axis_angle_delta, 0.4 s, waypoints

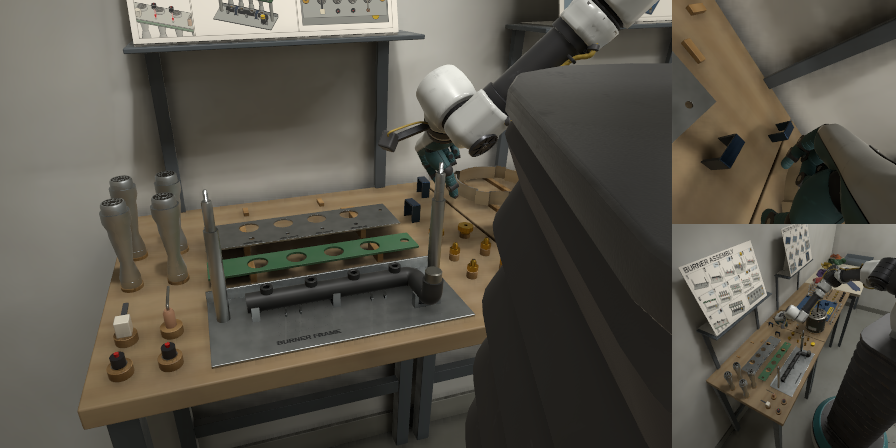R 130 -696 63, -37 -16 -92, 41 -91 0, 31, tips 15 15 124, 15 79 125, 6 43 74, -10 40 66, -21 39 60. Base. Camera 188 160 393, 15 -89 -44, -99 -16 -2

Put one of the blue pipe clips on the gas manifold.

position: 2.0 0.6 0.1; rotation: 0.42 -0.86 0.29 5.1; gripper: 3.1; thumb: 0.0 0.0 0.0; index: 0.0 0.0 0.0; middle: 0.0 0.0 0.0; ring: 0.0 0.0 0.0; little: 0.0 0.0 0.0
base: 0.0 0.0 0.0
